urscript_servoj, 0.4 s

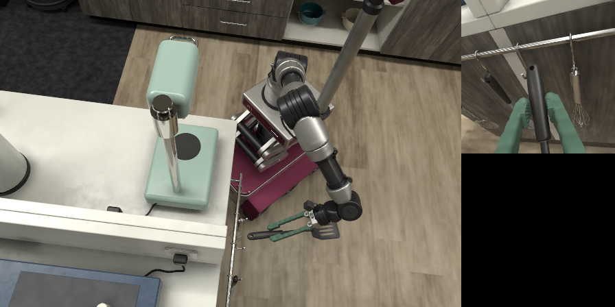R joints -39 51 41 90 94 -89 143, 481 431 240, 74 -35 -57, -50 -86 -12, 20. Torso joints 13. Camera 844 520 1412, -33 -31 -89, -78 63 7
servoj([-0.6848, 0.8932, 0.7081, 1.5623, 1.6404, -1.5520, 2.4967])
rq_move(202)
set_torso([0.013])

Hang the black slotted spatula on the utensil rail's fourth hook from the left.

servoj([-0.6747, 0.9361, 0.6905, 1.4771, 1.6154, -1.5158, 2.4355])
rq_move(255)
